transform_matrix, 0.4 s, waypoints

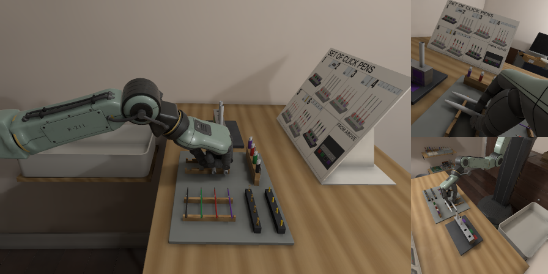R 707 27 852, 19 30 -93, 97 -18 14, 2, tips 20 41 148, 21 72 150, 8 52 89, -13 48 79. Camera 544 -578 1225, 20 88 -43, 98 -21 3
matrix: 0.121 0.975 0.188 0.707 0.936 -0.175 0.305 0.027 0.330 0.139 -0.934 0.852; gripper: 0.002; thumb: 0.020 0.041 0.148; index: 0.021 0.072 0.150; middle: 0.008 0.052 0.089; ring: -0.013 0.048 0.079

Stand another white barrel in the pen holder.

matrix: 0.122 0.974 0.189 0.706 0.936 -0.177 0.304 0.027 0.329 0.140 -0.934 0.848; gripper: 0.004; thumb: 0.020 0.040 0.149; index: 0.021 0.073 0.150; middle: 0.008 0.052 0.090; ring: -0.013 0.048 0.080
